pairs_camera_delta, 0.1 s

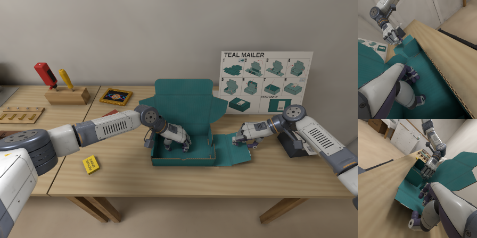R 259 113 724, -26 64 72, -97 -17 -19, 23, tips 18 21 105, 17 75 108, 6 43 74, -10 40 66, -22 38 59. L -9 127 741, 0 66 75, -100 1 0, 44, tips 15 -18 124, 21 -78 125, 4 -76 125, -12 -76 121, -28 -79 109. Base. Head 0 48. Camera 652, 0 -67 -74

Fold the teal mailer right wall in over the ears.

R: position x=-10 y=-11 z=-11 rotation rx=+0.0 ry=-1.5 rz=+1.3 grip=-1 thumb thumb_x=-1 thumb_y=+0 thumb_z=+0 index index_x=+0 index_y=+0 index_z=+0 middle middle_x=+0 middle_y=+0 middle_z=+0 ring ring_x=+0 ring_y=+1 ring_z=+0 little little_x=+0 little_y=+0 little_z=+0 | L: position x=-2 y=+11 z=+9 rotation rx=-0.5 ry=-0.2 rz=+0.4 grip=-4 thumb thumb_x=+1 thumb_y=-6 thumb_z=+0 index index_x=+0 index_y=-1 index_z=+1 middle middle_x=+0 middle_y=-1 middle_z=+1 ring ring_x=+0 ring_y=+0 ring_z=+0 little little_x=+0 little_y=+1 little_z=+0 | base forward=+0 left=+0 turn_left=+0.0
